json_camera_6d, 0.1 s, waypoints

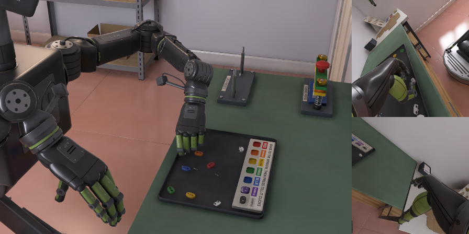R -154 154 861, 0 86 51, 94 17 -28, 96, tips 15 -12 123, 21 106 124, 4 106 125, -13 107 122, -28 104 102. L 25 96 1345, 0 87 49, 22 -48 85, 10, tips 17 -29 107, 18 -65 108, 7 -43 74, -10 -40 66, -22 -39 59. Base. Camera 789, 0 -86 -52
{"right": {"position": [-0.154, 0.154, 0.861], "rotation": [0.330, -0.485, 0.810, 0.944, 0.169, -0.284], "gripper": 0.096, "thumb": [0.015, -0.012, 0.123], "index": [0.021, 0.106, 0.124], "middle": [0.004, 0.106, 0.125], "ring": [-0.013, 0.107, 0.122], "little": [-0.028, 0.104, 0.102]}, "left": {"position": [0.025, 0.096, 1.345], "rotation": [-0.975, -0.109, 0.194, 0.223, -0.482, 0.848], "gripper": 0.010, "thumb": [0.017, -0.029, 0.107], "index": [0.018, -0.065, 0.108], "middle": [0.007, -0.043, 0.074], "ring": [-0.010, -0.040, 0.066], "little": [-0.022, -0.039, 0.059]}, "base": [0.000, 0.000, 0.000]}

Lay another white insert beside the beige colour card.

{"right": {"position": [-0.154, 0.154, 0.860], "rotation": [0.331, -0.485, 0.809, 0.944, 0.173, -0.282], "gripper": 0.096, "thumb": [0.015, -0.012, 0.123], "index": [0.021, 0.106, 0.124], "middle": [0.004, 0.106, 0.125], "ring": [-0.013, 0.107, 0.122], "little": [-0.028, 0.104, 0.102]}, "left": {"position": [0.024, 0.105, 1.351], "rotation": [-0.972, -0.117, 0.206, 0.236, -0.480, 0.845], "gripper": 0.010, "thumb": [0.018, -0.029, 0.106], "index": [0.017, -0.065, 0.108], "middle": [0.007, -0.043, 0.073], "ring": [-0.010, -0.040, 0.065], "little": [-0.021, -0.039, 0.059]}, "base": [0.000, 0.000, 0.000]}
